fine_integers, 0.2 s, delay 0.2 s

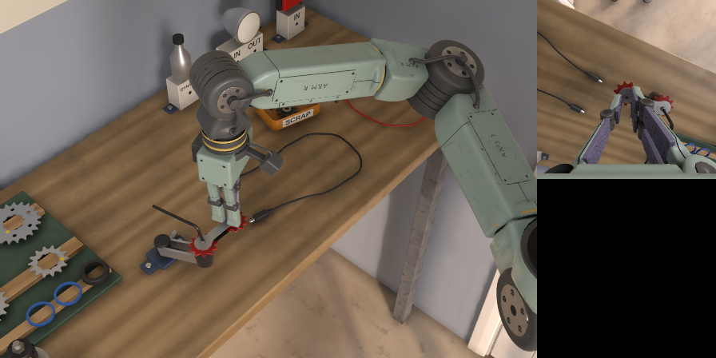R 704 -21 99, 0 0 -100, -2 100 0, 14. Camera 360 633 940, 27 -63 -72, -92 -39 0
70425,-2060,9902,381,-31395,12,1409

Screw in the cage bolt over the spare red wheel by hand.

70365,-1708,9889,8245,-30291,-15,11
